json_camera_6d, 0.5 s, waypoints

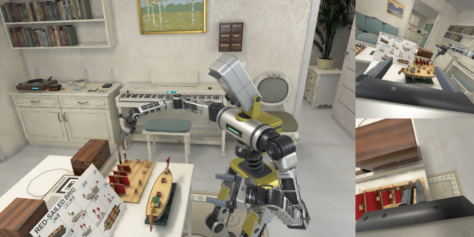R -355 132 1593, -45 77 44, 16 -42 89, 8. L 136 258 919, -90 -7 42, 40 -51 76, 110. Base. Camera 1725, -4 -91 -42
{"right": {"position": [-0.355, 0.132, 1.593], "rotation": [-0.876, -0.479, -0.062, 0.165, -0.418, 0.893], "gripper": 0.008}, "left": {"position": [0.136, 0.258, 0.919], "rotation": [-0.159, -0.856, -0.492, 0.395, -0.512, 0.763], "gripper": 0.110}, "base": [0.000, 0.000, 0.000]}

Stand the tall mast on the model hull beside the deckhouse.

{"right": {"position": [-0.276, 0.124, 1.433], "rotation": [-0.876, -0.479, -0.063, 0.165, -0.418, 0.893], "gripper": 0.000}, "left": {"position": [0.136, 0.258, 0.919], "rotation": [-0.159, -0.856, -0.492, 0.395, -0.512, 0.763], "gripper": 0.110}, "base": [0.000, 0.000, 0.000]}
